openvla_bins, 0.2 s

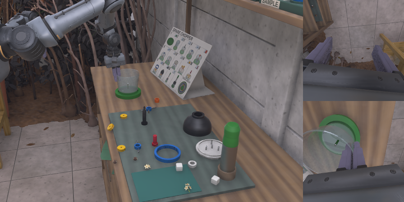R -174 -115 1621, 8 88 47, -94 22 -24, 7. L -656 -260 1808, 0 89 45, -100 -1 2, 94. Base. Camera 716, 0 -89 -45

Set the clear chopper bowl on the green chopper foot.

128 129 129 128 128 128 0 128 128 128 128 128 128 255 128 128 128
